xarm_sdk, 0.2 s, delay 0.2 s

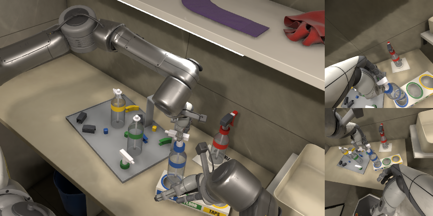R 432 -268 288, -51 59 -62, 82 13 -55, 72, tips 11 7 134, 25 95 135, 7 95 135, -12 95 131. L 613 -122 276, 0 -4 -100, -86 -50 2, 11, tips 16 -36 134, 26 -63 135, 7 -63 135, -11 -47 60. Base. Camera 29 -606 976, 55 55 -63, 75 -65 10
right.set_servo_cartesian([432.4, -268.0, 287.9, -138.4, -33.7, 73.1])
right.set_gripper_position(589)
right.move_thumb(11.4, 6.7, 133.8)
right.move_index(25.0, 95.0, 135.5)
right.move_middle(6.7, 94.7, 135.0)
right.move_ring(-11.8, 94.9, 130.9)
left.set_servo_cartesian([613.2, -122.3, 275.7, 179.1, -1.9, -59.7])
left.set_gripper_position(89)
left.move_thumb(16.1, -36.0, 134.3)
left.move_index(25.8, -63.0, 135.0)
left.move_middle(6.8, -63.1, 135.2)
left.move_ring(-10.7, -47.0, 60.1)
base.move(0.0, 0.0, 0.0)

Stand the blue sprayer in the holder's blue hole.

right.set_servo_cartesian([432.7, -267.8, 287.9, -138.4, -33.7, 73.1])
right.set_gripper_position(592)
right.move_thumb(11.1, 7.0, 133.8)
right.move_index(24.8, 95.5, 135.6)
right.move_middle(6.6, 94.9, 135.0)
right.move_ring(-11.7, 94.6, 131.2)
left.set_servo_cartesian([614.4, -120.7, 271.4, 176.4, -0.3, -59.7])
left.set_gripper_position(0)
left.move_thumb(11.2, -56.4, 126.9)
left.move_index(23.6, -51.6, 130.6)
left.move_middle(6.2, -55.5, 131.9)
left.move_ring(-10.7, -46.4, 60.2)
base.move(-0.1, 0.0, 0.0)
